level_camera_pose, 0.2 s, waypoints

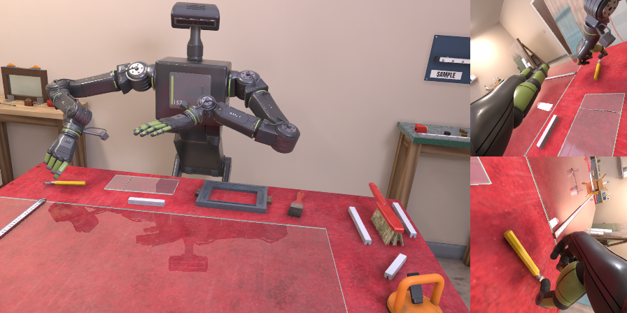R -556 560 1215, -44 89 -11, 24 0 -97, 22, tips 16 21 107, 16 73 108, 7 44 74, -10 40 66, -22 39 60. L -229 456 1271, -36 89 -30, 68 46 57, 29, tips 55 -104 75, 27 -143 97, 5 -153 102, -18 -145 97, -40 -124 84. Base. Camera 593, 2 35 94, 100 -7 0
R361640554456589489524500403022t500500500i500500500m500500500r500500500l500500500 L443614568464589470568546557029t500500500i500500500m500500500r500500500l500500500 B500500500

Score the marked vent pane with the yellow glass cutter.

R360644554456589492516499401022t500501500 Li500499500
